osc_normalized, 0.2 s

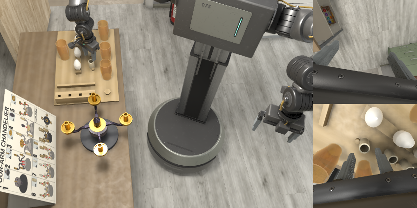R 191 -574 99, 0 0 -100, -31 -95 0, 45. L 506 290 445, 0 0 -100, 0 100 0, 110. Base. Camera 1109 33 1369, -52 -13 -85, -34 94 6

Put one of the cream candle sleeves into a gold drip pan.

[-0.005, 0.003, -0.097, 0.000, 0.000, 0.000, 0.19, 0.000, 0.000, 0.000, 0.000, 0.000, 0.000, -1.00, 0.000, 0.000, 0.000]
